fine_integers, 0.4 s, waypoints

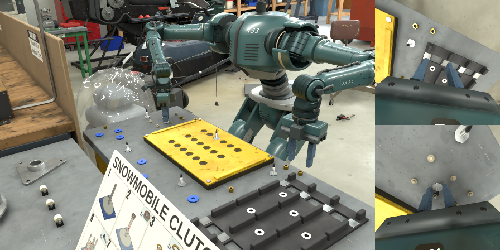R 415 -150 23, 0 0 -100, -58 -81 0, 25. L 348 513 94, 1 -1 -100, -18 98 -1, 44. Base. Camera 1050 1072 585, -47 -78 -40, -84 54 -5
41547,-15047,2298,29868,-9596,21,2501,34799,51321,9443,-2899,31207,-125,4419,0,0,0

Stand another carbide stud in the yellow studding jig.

41565,-15030,1917,29966,-9484,-33,1,34821,51315,9424,-2797,31177,-156,4419,37,-12,-5
